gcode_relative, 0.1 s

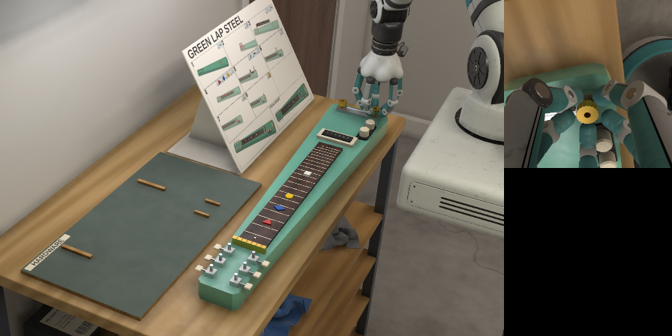R 389 -435 70, 0 0 -100, -40 92 0, 28, tips 0 -22 147, 20 -7 147, 13 18 147, -13 18 146, -21 -7 147. Base. Camera -56 1243 976, 35 -77 -54, -90 -44 4

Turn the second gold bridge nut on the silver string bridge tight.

G91 G1 X0.0 Y0.0 Z0.0 A0.0 B0.0 C-1.6 S18.9
M100 (thumb) 0.0 2.0 0.0
M100 (index) -2.0 1.0 0.0
M100 (middle) -1.0 -1.0 0.0
M100 (ring) 1.0 -2.0 0.0
M100 (little) 2.0 1.0 0.0
